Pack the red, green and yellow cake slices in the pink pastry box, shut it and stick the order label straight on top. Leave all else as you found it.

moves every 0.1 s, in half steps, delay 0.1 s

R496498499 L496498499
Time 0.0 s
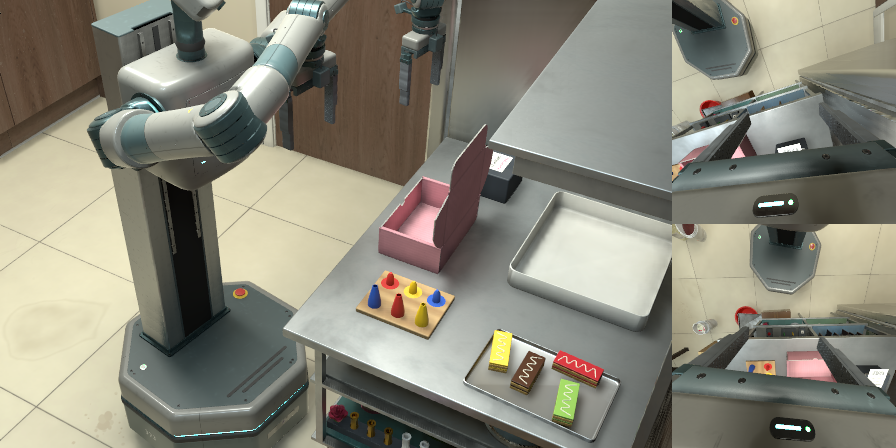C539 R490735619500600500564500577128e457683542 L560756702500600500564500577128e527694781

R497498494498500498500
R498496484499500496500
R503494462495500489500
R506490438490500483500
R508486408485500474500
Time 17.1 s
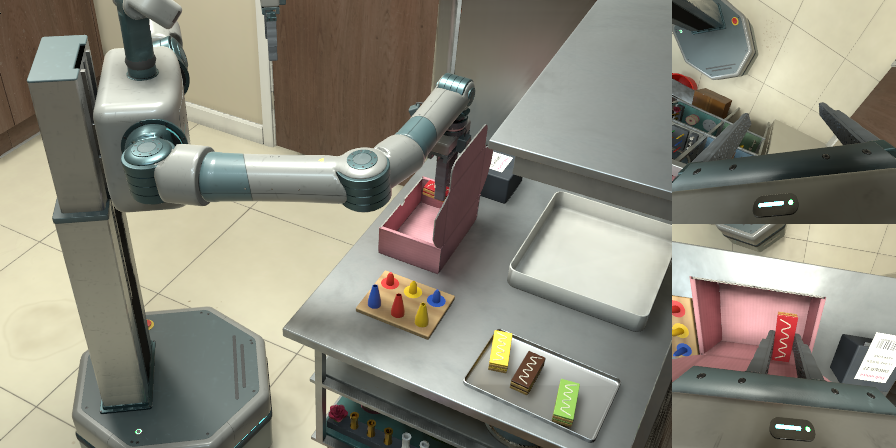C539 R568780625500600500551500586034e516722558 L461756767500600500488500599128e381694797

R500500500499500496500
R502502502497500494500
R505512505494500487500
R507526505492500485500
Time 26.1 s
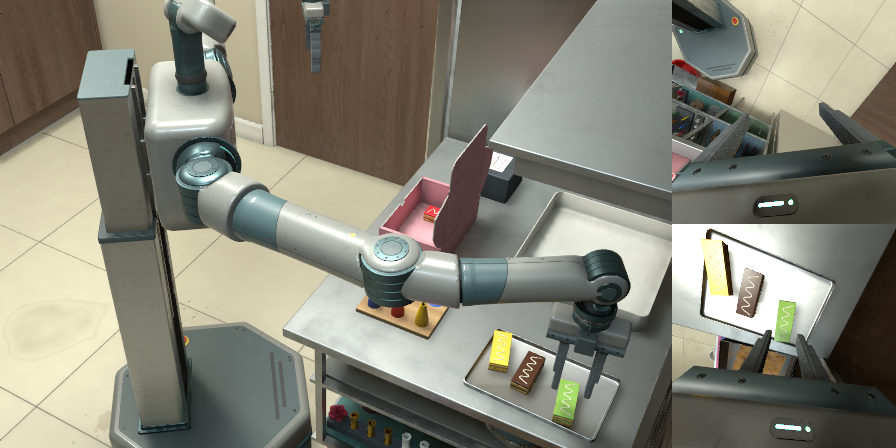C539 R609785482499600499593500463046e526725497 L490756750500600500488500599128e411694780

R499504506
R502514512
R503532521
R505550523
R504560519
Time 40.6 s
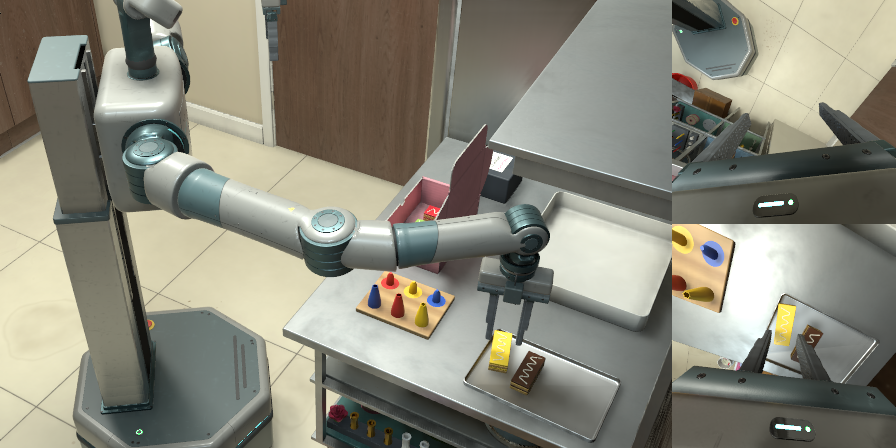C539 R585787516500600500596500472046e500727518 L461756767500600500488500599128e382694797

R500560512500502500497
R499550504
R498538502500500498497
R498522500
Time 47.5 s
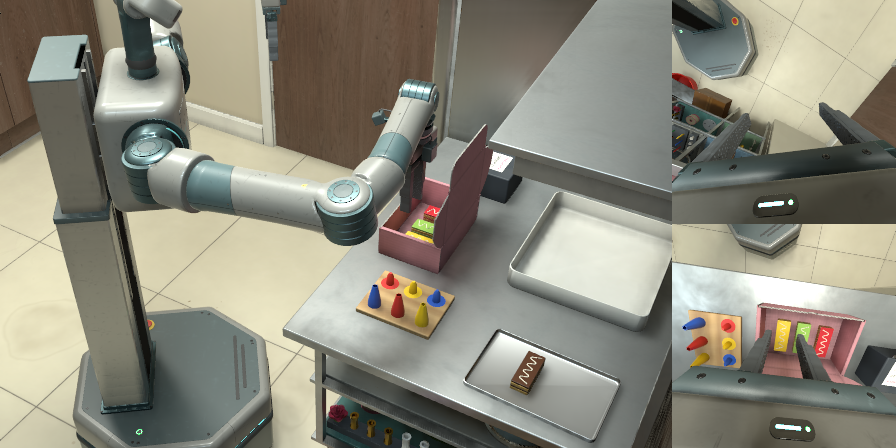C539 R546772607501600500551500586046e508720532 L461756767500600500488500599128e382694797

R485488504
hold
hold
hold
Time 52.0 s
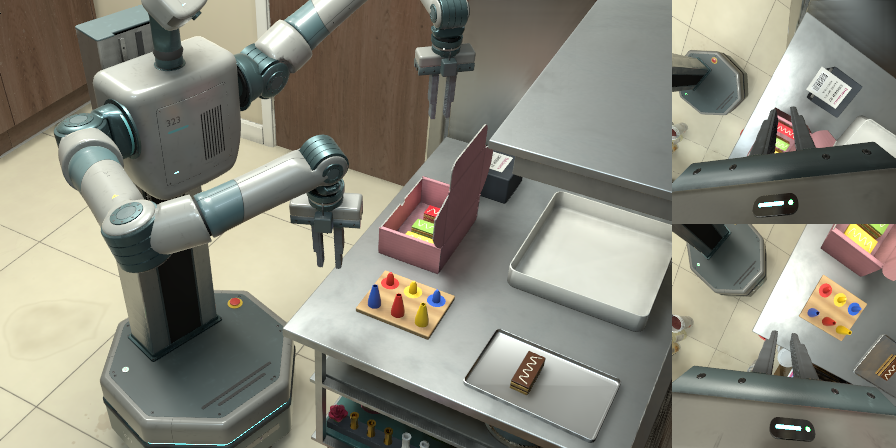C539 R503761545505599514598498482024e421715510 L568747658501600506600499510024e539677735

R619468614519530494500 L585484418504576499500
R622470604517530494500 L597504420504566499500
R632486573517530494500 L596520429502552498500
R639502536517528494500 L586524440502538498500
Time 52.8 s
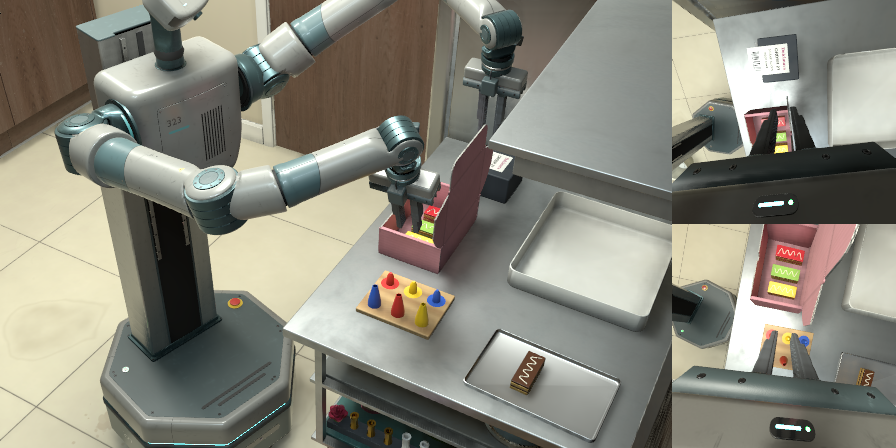C539 R546758565516594530588501452024e453715536 L594747637505599509587501450024e549674705

R529510481
hold
R502502496500502498500 L496498499
R498500498
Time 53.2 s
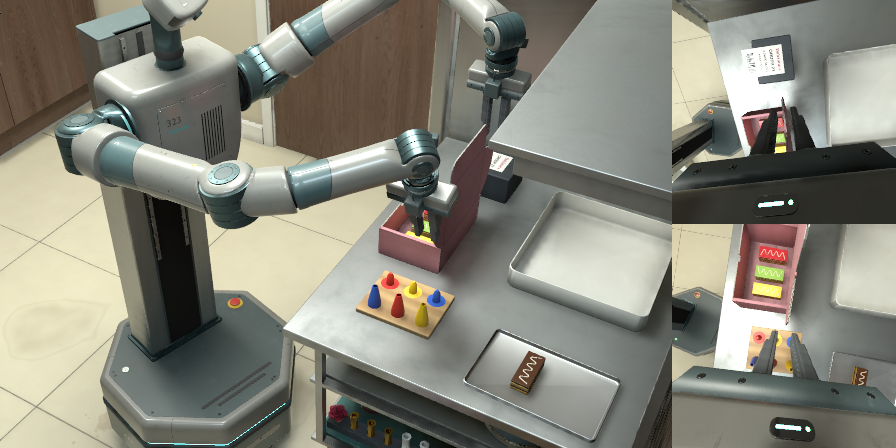C539 R551760563518593531586500450024e456715539 L595747636505599509586500449024e549674704

hold
hold
hold
hold
L496496501
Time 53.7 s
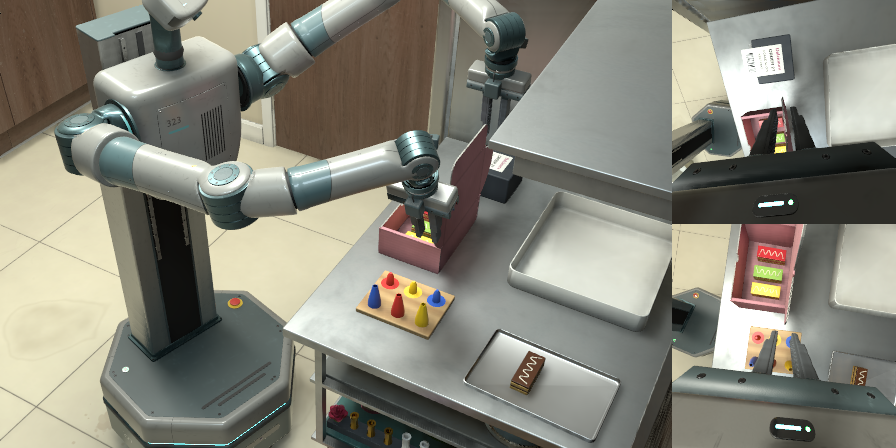C539 R552760563518593531586500449024e455716538 L595748636505599509586500449024e549674704

R494496499 L494494501
hold
hold
R496498501
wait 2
R501506508 L498508500
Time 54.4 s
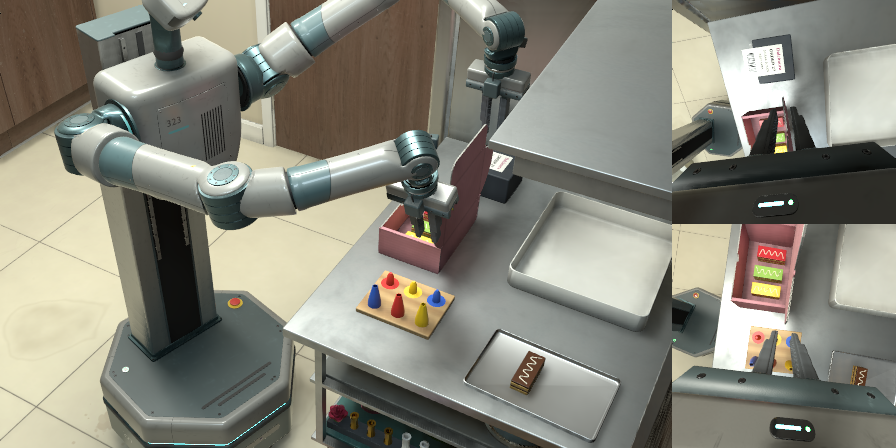C539 R551760562518593531586500449024e455716538 L594747636505599509586500449024e549674705

R504514517 L498520502
R512528530 L500542502
R519538539498500500500 L501556504
R521538541 L501558504
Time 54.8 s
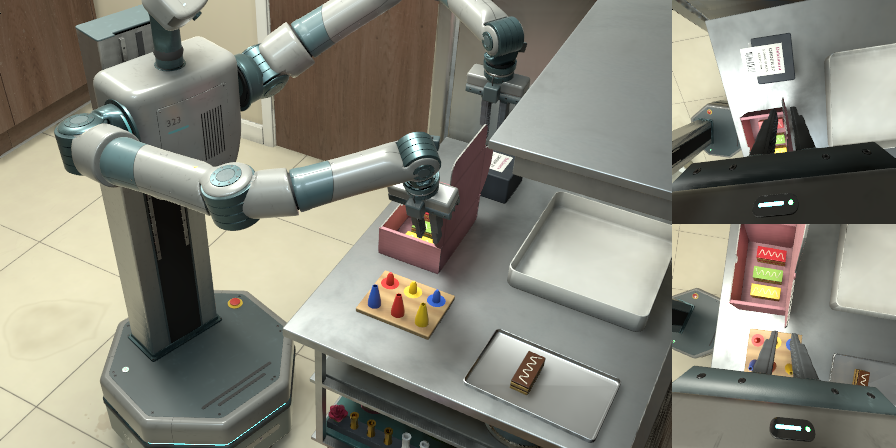C539 R553763565518593531586500449024e456717539 L595751637505599509586500449024e549675705

R516532534498500500494 L499548504498500500494
R507518521 L498528502
R501508510500500500494 L496512501498500500494
hold
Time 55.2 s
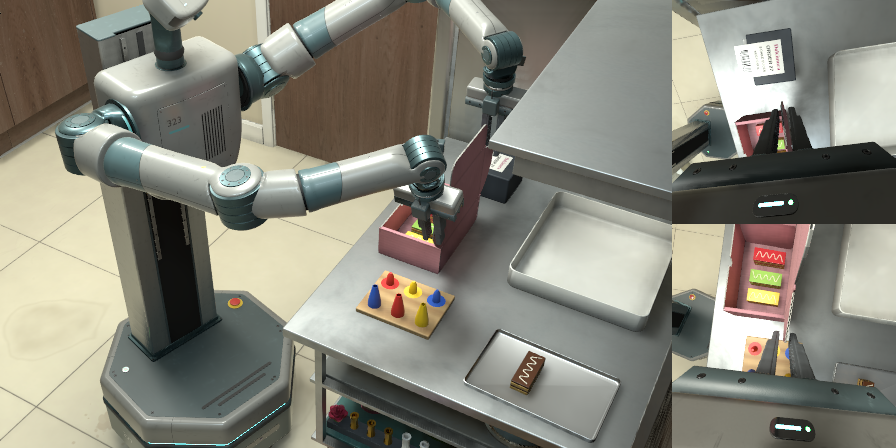C539 R556768570518594530586500449012e459720543 L595759637505599509586500449012e551679706

R498500502500500500496 L496498499500500500496
hold
R498498502500500500497 L498496500500500500497
hold
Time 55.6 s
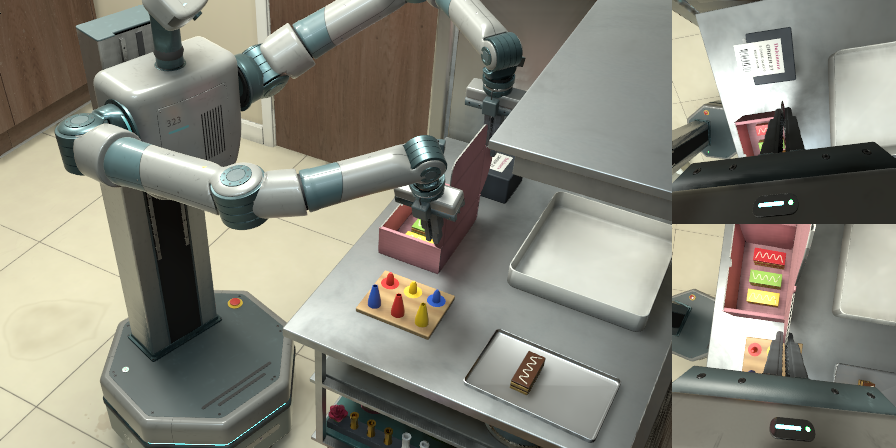C539 R556768570518594530586500449002e460720543 L595759637505599509586500449002e551679706

R494498501500502500500 L496496501500496500500
R487498504500518500500 L490496503500480498500
R480498512500538500500 L483496506500460498500
R473498519500560498504 L473496509500440500504
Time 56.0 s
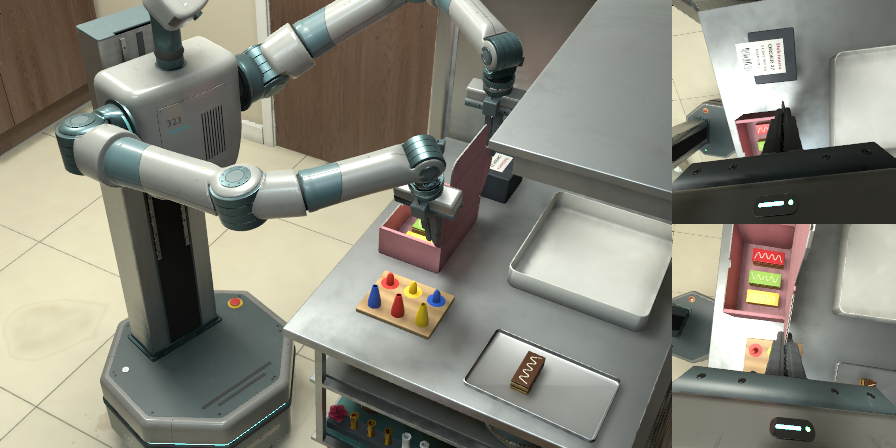C539 R555768571519594530584500445002e459720543 L595759637505599509589500454002e551679706

R470498526500576500500 L467496508500424500500
R469498534500588500500 L461498505500412500500
R473498541500596500500 L459498503502404500500
R476496545500600500500 L456496496502398502500
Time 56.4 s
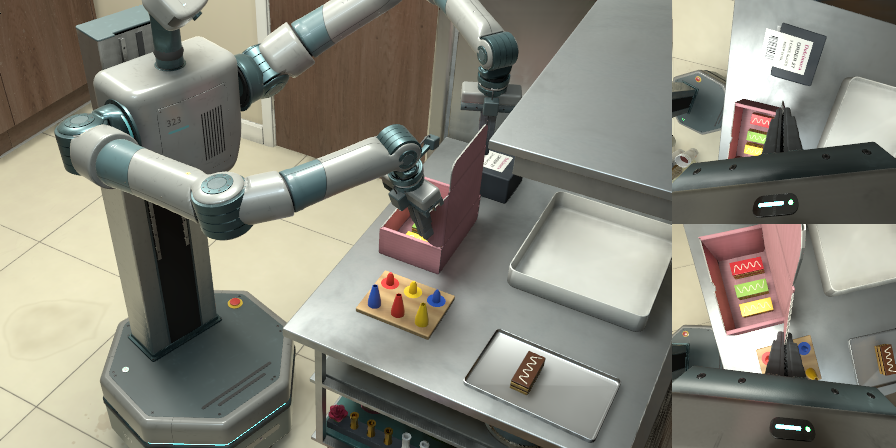C539 R551768575531593517549499413002e451717533 L590759639501600510600499499002e549675706

R482496550500602500500 L457496490502396502500
R489496551500604500500 L458496485502394502500
R495498552500604500500 L460498481500396500500
R500502550497598492500 L458500481495400495500
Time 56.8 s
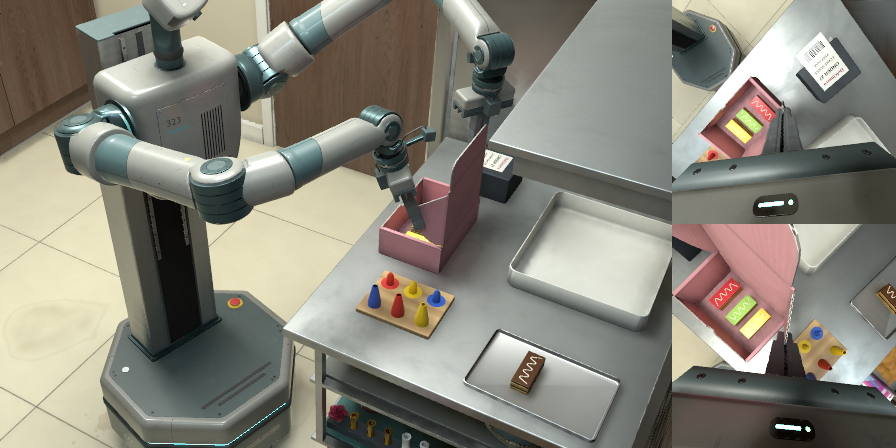C539 R549768582535594501502500400002e452711536 L584759637495599509588500547002e547672705

R500508548492592481500 L456506484488408486500
R494514544488576468500 L453514492479422477500
R491520539485560460500 L452520500472438468500
R486526529481538455500 L455526508469460462500
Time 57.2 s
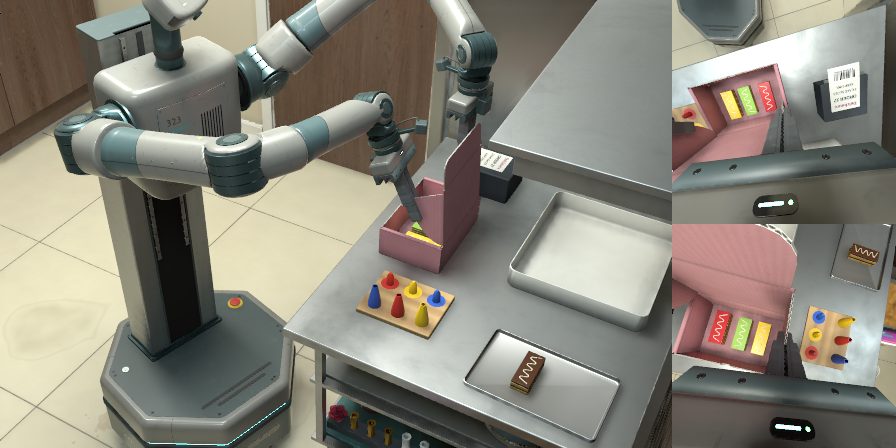C539 R549771590543587476452500413002e459704547 L577761635504600498553499585002e541665710

R483530520476520453500 L458530515469480460500e456480575
R481532510474504454500 L464534518473496456500e472502577
R479532505471494458500 L467534520477506457500e483514568
R482528502470490464500 L471534519483512460500e493522556
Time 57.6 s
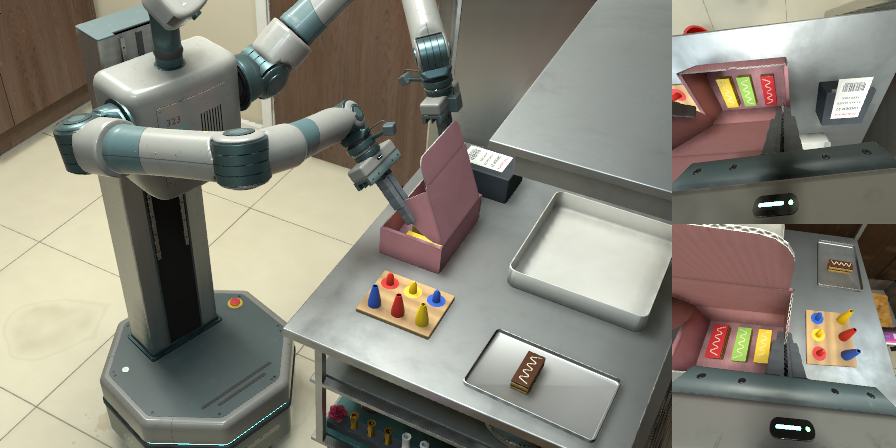C539 R547775592559572464446502416002e460704549 L572765637526595485546501589002e535663719

R484526500472488468500 L476530515486514464500e501526542
R488518498478492479500 L483522510491510475500e505522525
hold
R496502499495498495500
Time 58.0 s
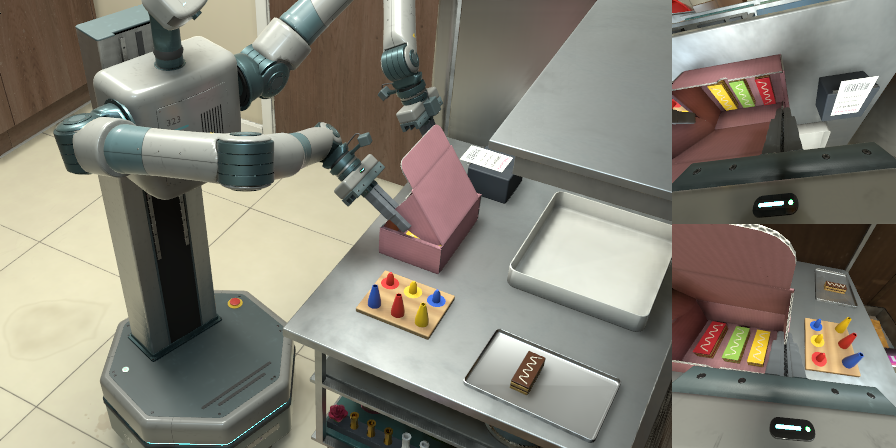C539 R545779592572556459451498413002e462706551 L569770640543587475552499585002e534667728

hold
hold
hold
L496500499502500500514
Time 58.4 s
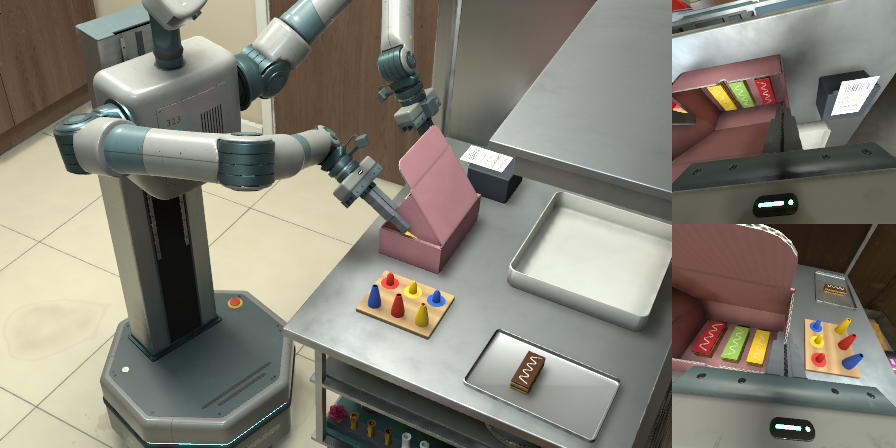C539 R545779592573555459452498412002e462706551 L569770640544586475552499585002e534667729

hold
hold
hold
L498496502
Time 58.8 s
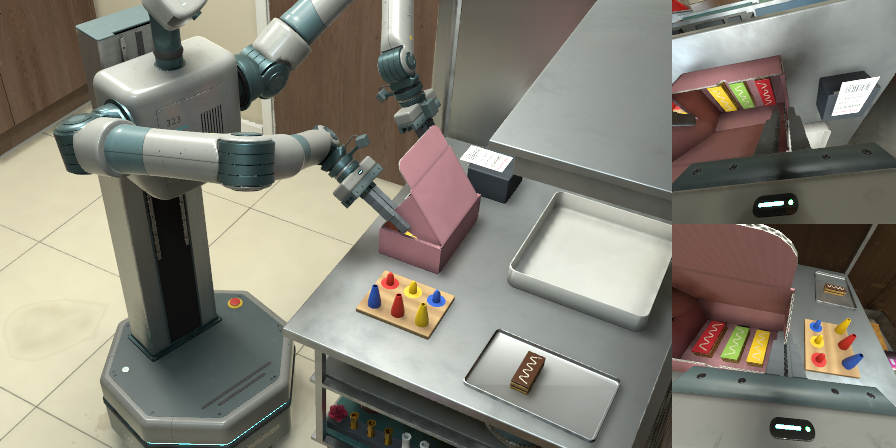C539 R545779592573555459452498412002e462706551 L569771639543587475552498585016e535667728

L494488503
L487476506
L472452513500502500500
L459430521500504500500
L457416525506518503500
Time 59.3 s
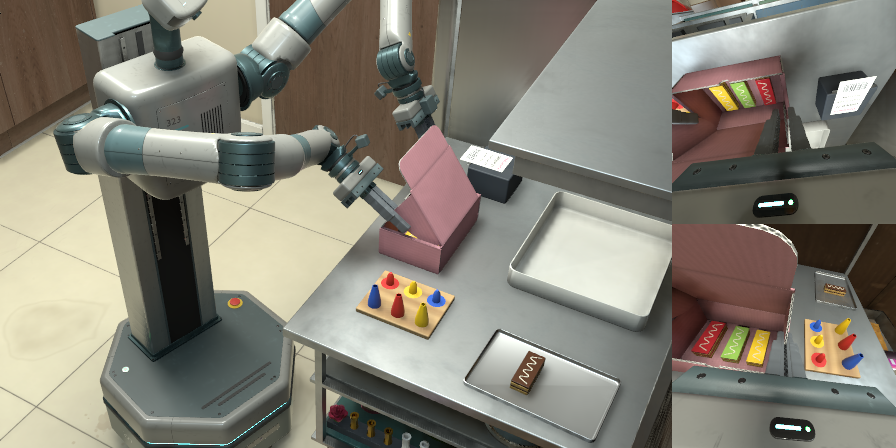C539 R545779592573555459452498412002e462706551 L567768640543587475552498585016e532665729

L458416527511534507500
L464416526519552512500e466526574
L466414526522564515500e492556578
L472414517524574517500
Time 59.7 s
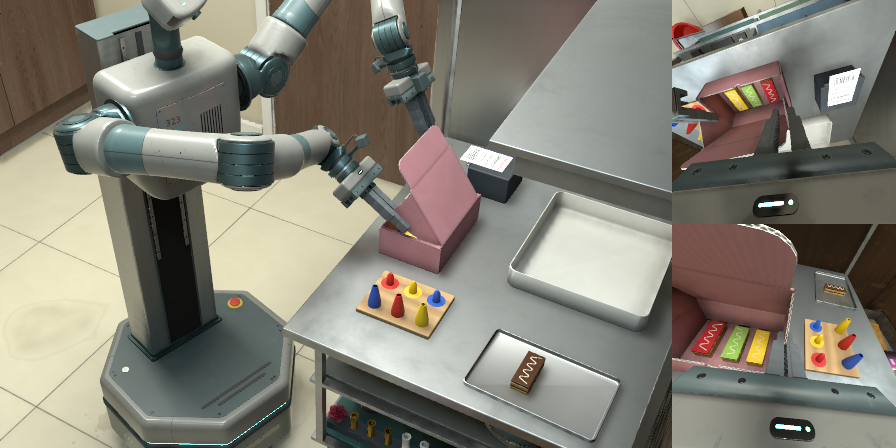C539 R545779592573555459452498412002e462706551 L561755645537589474564496577016e522662739

L479416505526580517500
L494422481526582519500
L511430459528584520536
L523438442528584520500
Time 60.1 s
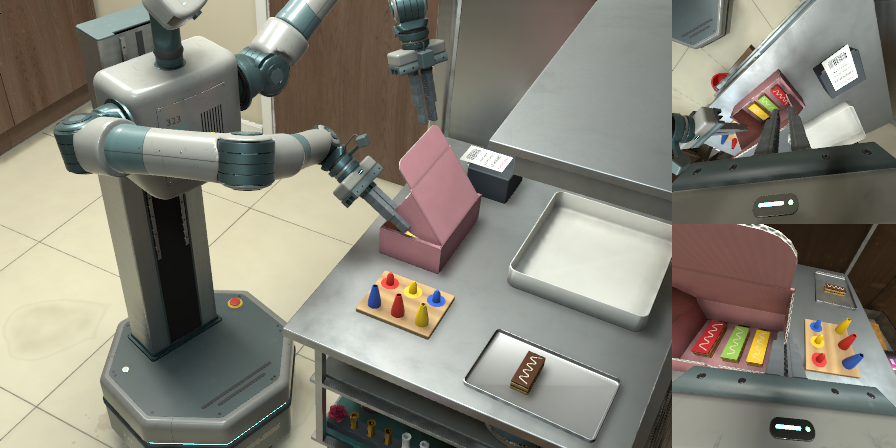C539 R545779592573555459452498412002e462706551 L559741645515596476592495539021e527668741

L528446435528582518500
L518474420526582517500
L504510404524580517500
L491540396522574515500e565504335
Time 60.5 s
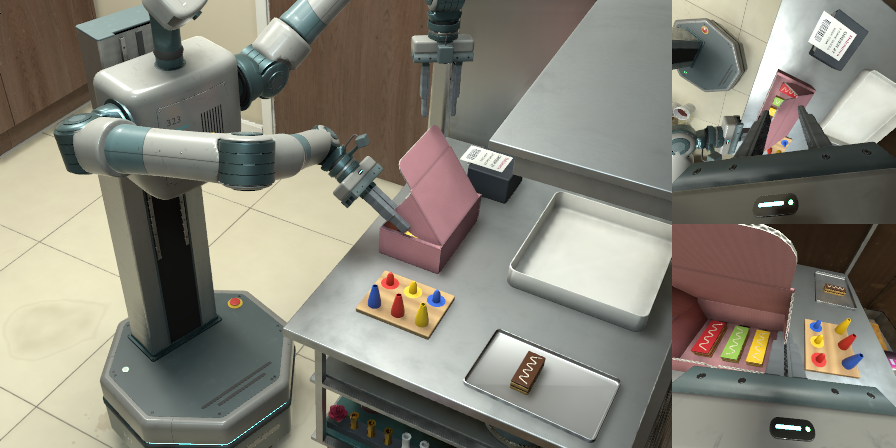C539 R545779592573555458452498412002e462706551 L563734637499599487600501500052e534664725

L485552399520566515500e568528347
L485550413517556512500e563544371
L487542430513546510500e554550394
L490530448509534507500e542546423
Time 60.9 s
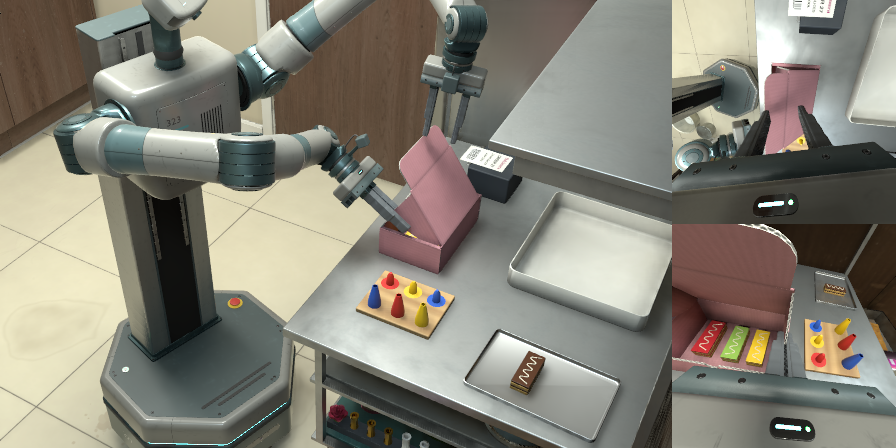C539 R545779592573555458452498412002e462706551 L562741619487599503591513461052e546668697

L490520465505522505500e531538445
L484518486500512500500e518526482
L471522504497506494500e508516515
L464532518494502487500
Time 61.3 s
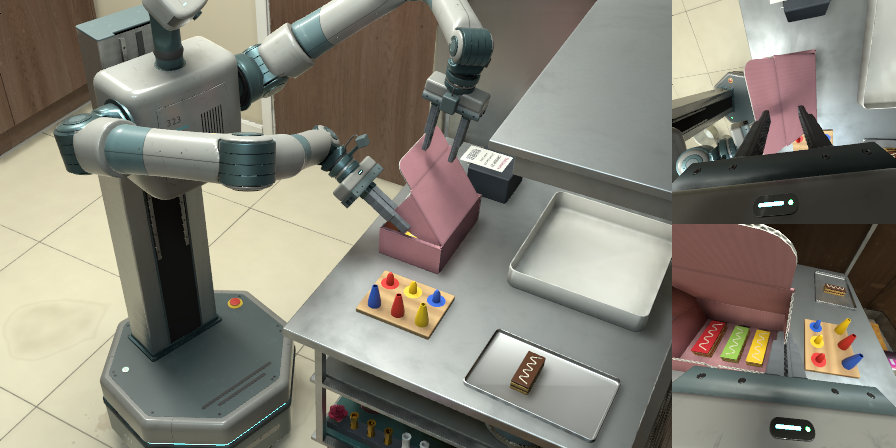C539 R545779592573555458452498412002e462706551 L561745614485599508585517451052e549672691

L461544521490502483500
L470556516488500480500
L483564510486500480500
L498566500487500478500
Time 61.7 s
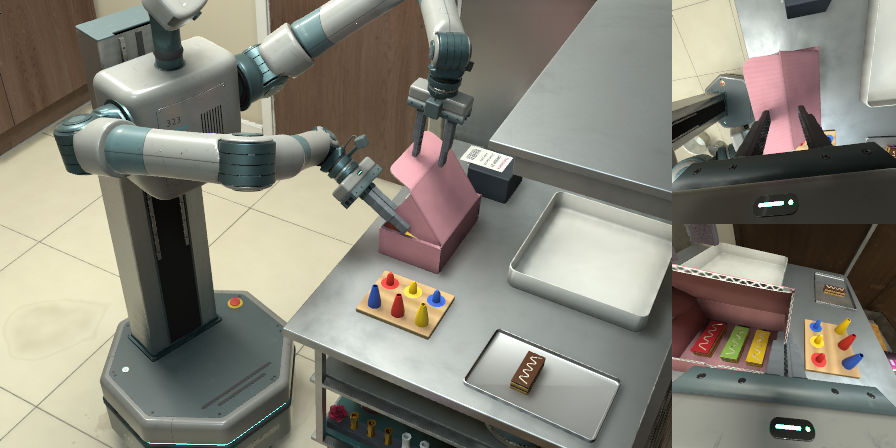C539 R545780592573554458452498412002e462707552 L556751617493600504586508449052e549673697

L513562490487500478500
L527554481487500476500
L537542477487500478500
L539528475487500478500
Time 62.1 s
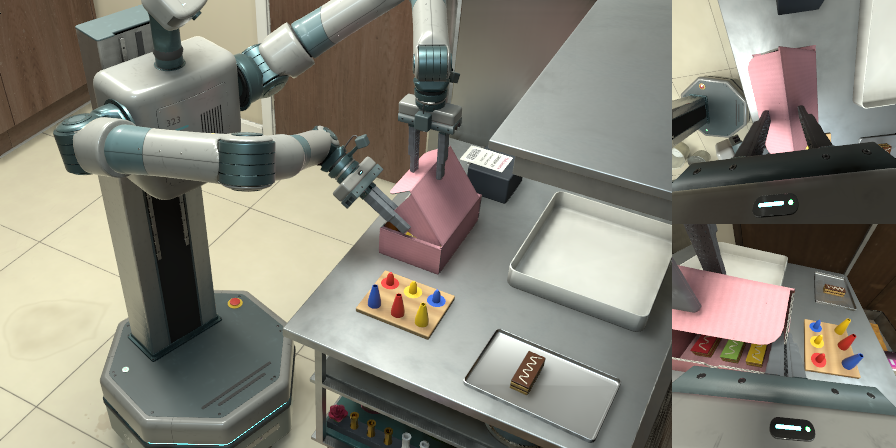C539 R545780592573554458452498413002e462706551 L557761615507600496586492449052e550675701

L539516477488500482500
L526508483497500496500
L511504493508500513500
L498502502520500533500
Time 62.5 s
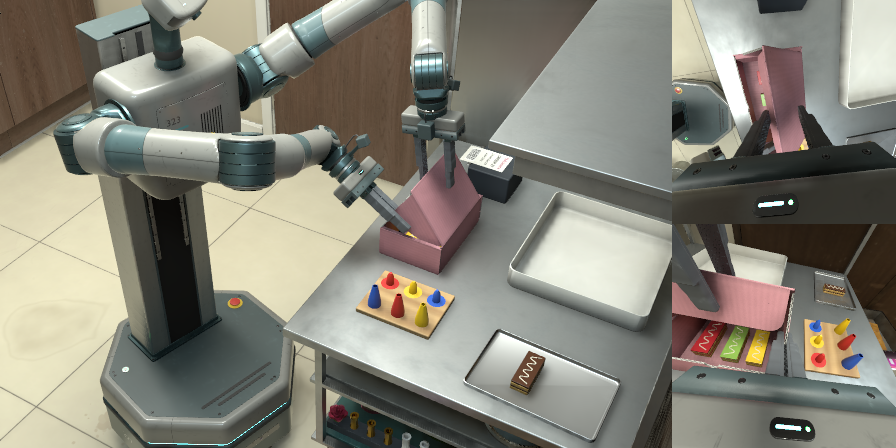C539 R545779592572555458451497413002e462706552 L562764612513599492585484449052e550675700

L489502507528500546500
L483498508532500552500
R496498501500498498514 L481496508530500550500
L485494504522500537500
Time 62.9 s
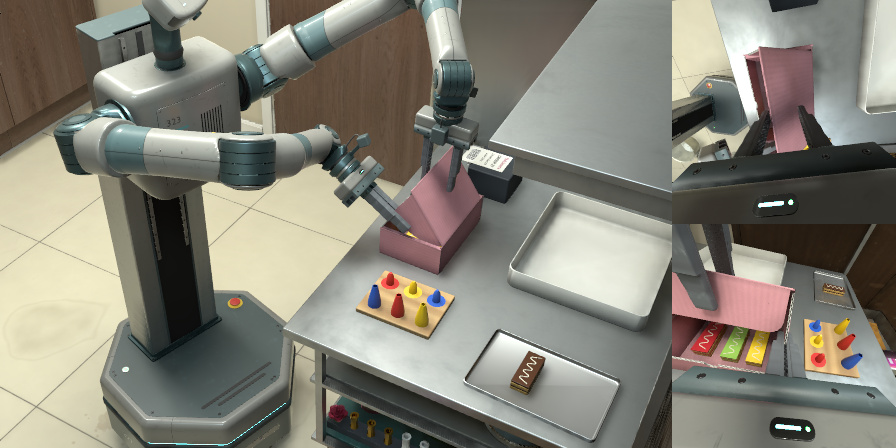C539 R545779592572555458451497413002e462706552 L561765614489599507585513449052e553679689

L490496503513500522500
hold
R496498501 L494500501
R489496505 L494500501
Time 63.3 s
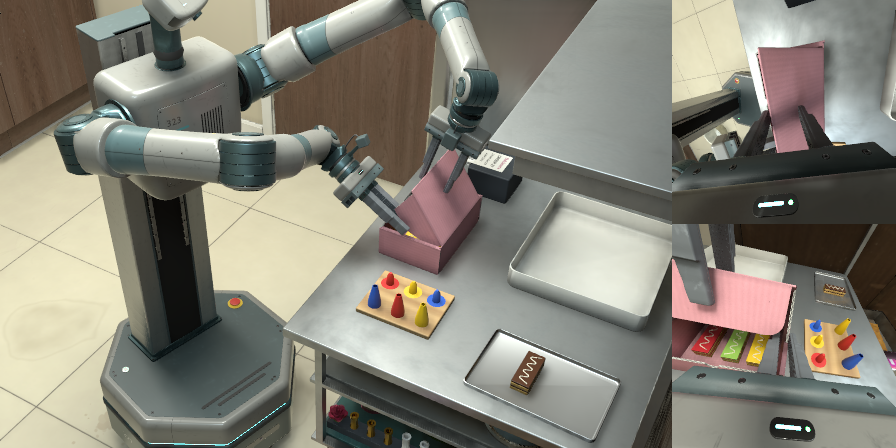C539 R545779592573555458452497413016e462706552 L560764614477596514583527450053e554680685

R481494510
R459488523e501490506
R435482536e502484512
R420470526e492472499 L492506503497498496500
